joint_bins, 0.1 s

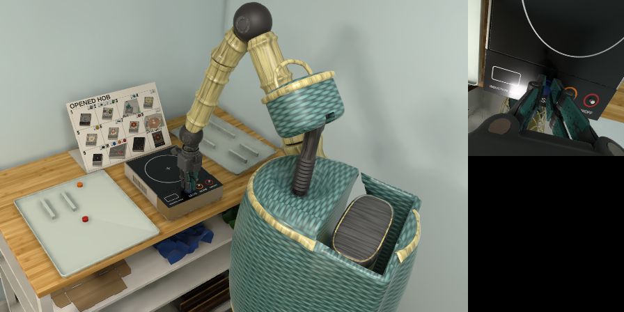R joints 146 8 -1 130 -19 -18 33, 557 -264 103, 0 0 -100, -34 -94 0, 13. Torso joints 684. Base. Camera -215 926 1233, 37 -74 -57, -86 -50 10

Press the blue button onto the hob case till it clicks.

131 128 128 129 128 126 128 31 128 128 128 128
